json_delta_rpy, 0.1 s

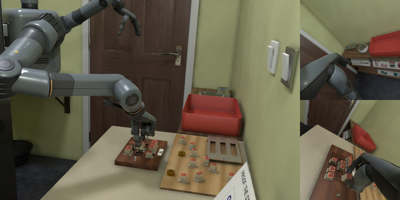R 301 -460 76, 0 -2 -100, 93 38 0, 3, tips 16 33 123, 25 59 125, 6 45 63, -14 43 56. L 588 148 414, 0 0 -100, -100 0 0, 96, tips 17 13 122, 29 -106 123, 6 -107 125, -18 -107 121. Camera -251 -1318 506, 54 80 -26, 83 -55 5

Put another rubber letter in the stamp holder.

{"right": {"position": {"x": -0.7, "y": 1.5, "z": -1.2}, "rotation": {"roll": -0.1, "pitch": 0.0, "yaw": 0.4}, "grip": 0.00}, "left": {"position": {"x": 0.0, "y": -0.1, "z": 0.0}}}
